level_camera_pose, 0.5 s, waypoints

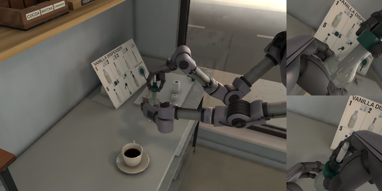R 58 706 1095, -17 94 -28, -85 0 53, 34, tips 15 22 124, 23 72 125, 5 71 125, -12 43 56, -28 40 51. L 58 798 1096, 28 26 92, 96 0 -29, 57, tips 15 -11 124, 24 -82 125, 5 -84 126, -14 -84 122, -35 -78 109. Base. Camera 1694, 0 57 82, 100 0 0
R515677524483594472415500553034t500500500i500500500m500500500r500500500l500500500 L514700524528526592596500471057t500500500i500500500m500500500r500500500l500500500 B500500500

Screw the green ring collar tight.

R514676524518594472406508467041t500496500i500503500m500504500r500499505l501498505 L514700524528526592596500471042t502469494i499517498m500511498r499504500l500502500
